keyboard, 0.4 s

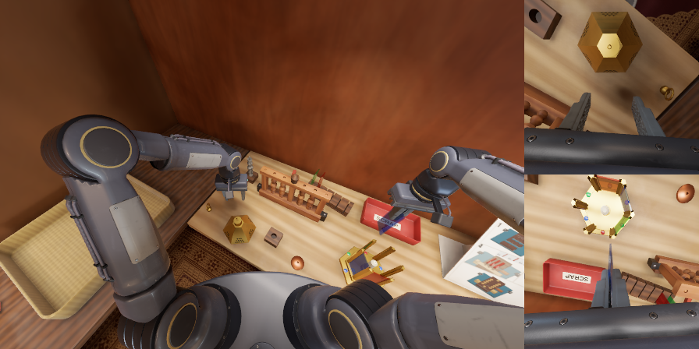R 396 487 250, -1 100 1, -98 -1 20, 2. L -109 609 394, 0 100 0, -100 0 0, 55. Base. Head 0 50. Camera 770, 0 77 64, 100 0 0

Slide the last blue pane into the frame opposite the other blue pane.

R> d34 r6 s100 q11 x2
